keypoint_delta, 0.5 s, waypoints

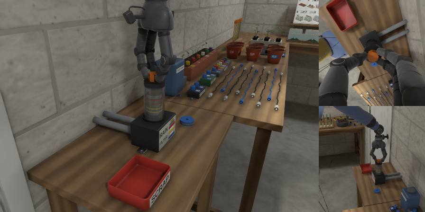R -9 187 609, -1 100 0, -54 -1 84, 22, tips 0 -23 176, 15 22 178, -15 23 178. Camera 398, 1 42 91, 100 -2 0

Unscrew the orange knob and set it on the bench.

R498500501463500481536500520t500492500i500508500m500508500
